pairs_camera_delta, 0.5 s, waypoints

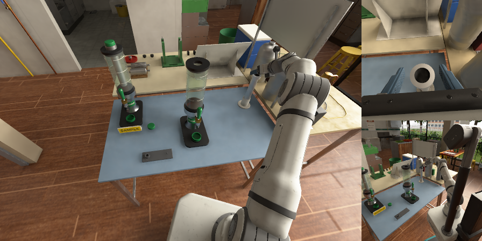R 472 -294 920, -13 -11 99, 99 -13 11, 70. Base. Camera 1544, 0 -65 -76

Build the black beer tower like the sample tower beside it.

position x=+0 y=+11 z=+13 grip=-40 | base forward=+0 left=+0 turn_left=+0.0
